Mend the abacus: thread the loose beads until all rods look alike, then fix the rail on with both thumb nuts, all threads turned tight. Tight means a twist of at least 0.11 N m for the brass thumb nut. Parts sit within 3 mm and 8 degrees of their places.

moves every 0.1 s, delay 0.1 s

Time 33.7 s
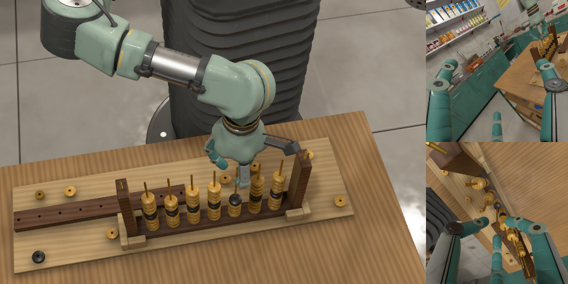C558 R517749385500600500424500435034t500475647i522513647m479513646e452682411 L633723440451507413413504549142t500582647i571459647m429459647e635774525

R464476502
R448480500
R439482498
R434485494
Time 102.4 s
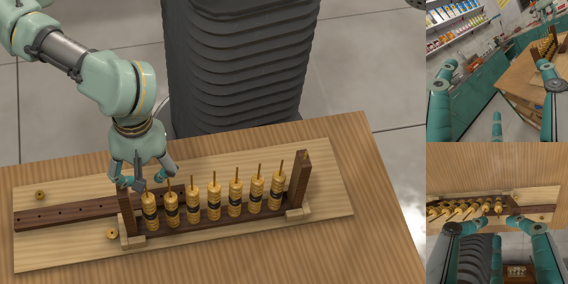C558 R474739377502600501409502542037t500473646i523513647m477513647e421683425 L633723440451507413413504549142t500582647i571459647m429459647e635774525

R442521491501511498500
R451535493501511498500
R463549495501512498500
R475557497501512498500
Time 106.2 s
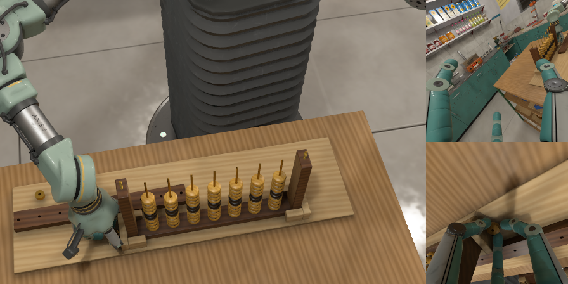C558 R453797373511599501436506576021t500480646i513508644m484512646e412712428 L633723440451507413413504549142t500582647i571459647m429459647e635774525

hold
R501499501
hold
R498499499500500502500
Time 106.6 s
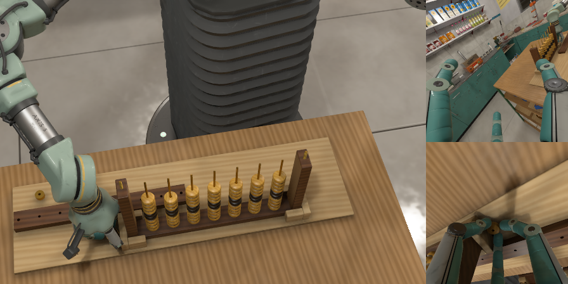C558 R453797373511599501436506576020t500480646i512507644m484512646e412712428 L633723440451507413413504549142t500582647i571459647m429459647e635774525

R494499497499500503500
R490499494499500504500m504492497
R488499493499500505500
R489499494
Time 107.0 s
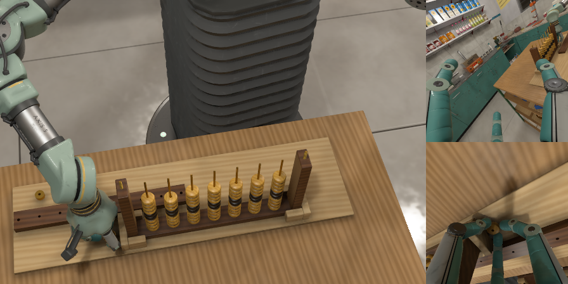C558 R452797372508600501436504576020t500480646i512507644m484511646e412712428 L633723440451507413413504549142t500582647i571459647m429459647e635774525

R491499495499500504500
R494499497
R496499499t500503499m503495498
R498499500500500503500t500501500m501498500
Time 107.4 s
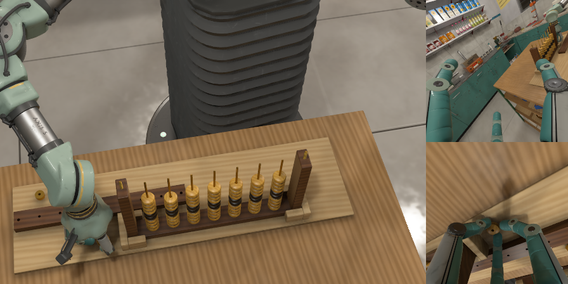C558 R449797370504600500435502576020t500479646i512507644m483511646e413712427 L633723440451507413413504549142t500582647i571459647m429459647e635774525

R499499500499500504500t500499500i501500500m499500500
Rt500498500i502501500m498501500
Rt500497499i504502500m497501499
Rt500496500i504503501m497502500
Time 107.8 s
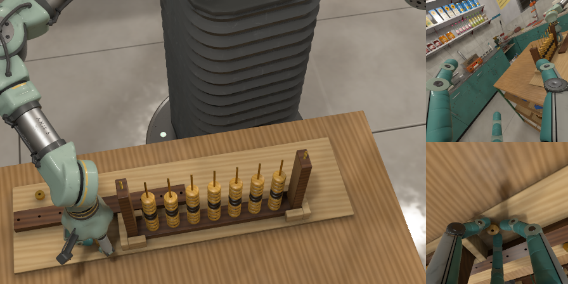C558 R448797370500600500435501576024t500477646i513508644m482512647e414711426 L633723440451507413413504549142t500582647i571459647m429459647e635774525

R500499501t500497500i503502500m497502500
Ri504503501m498501500
Ri505503501m498500500
Ri505503502
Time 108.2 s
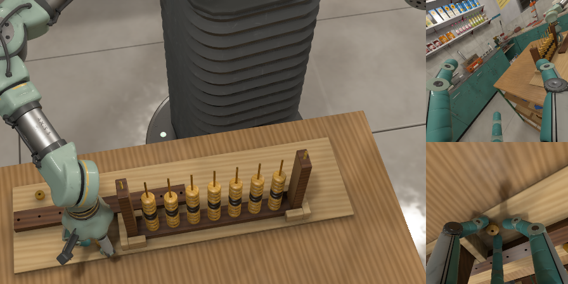C558 R448797370500600499435501576032t500474646i518511645m479514646e414711426 L633723440451507413413504549142t500582647i571459647m429459647e635774525

hold
Ri503501501
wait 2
R503499502
R505500502
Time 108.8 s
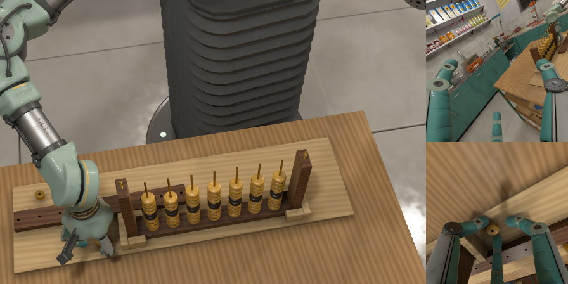C558 R448797370500600499435501576036t500474646i523513646m478514646e414711426 L633723440451507413413504549142t500582647i571459647m429459647e635774525

R507501503501499500500
R506501502
hold
R503501502
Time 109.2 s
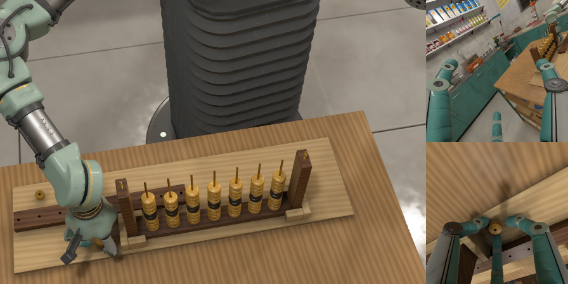C558 R450797370500600500435500576036t500474646i523513646m478514646e415711425 L633723440451507413413504549142t500582647i571459647m429459647e635774525

hold
Rt500504500i493496500m503497500
Ri491495500
Rt500504500i496498500m503497500
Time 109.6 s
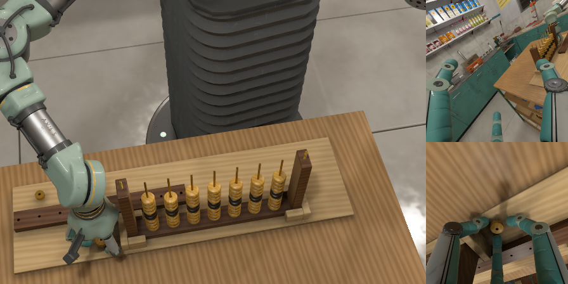C558 R451797370500600500435500576035t500475646i523513646m478513646e415711425 L633723440451507413413504549142t500582647i571459647m429459647e635774525

Rt500504500i496498500m504498500
Rt500504500i497498500
Rt500504500m504498500
Rt500502499i496498498m504498498
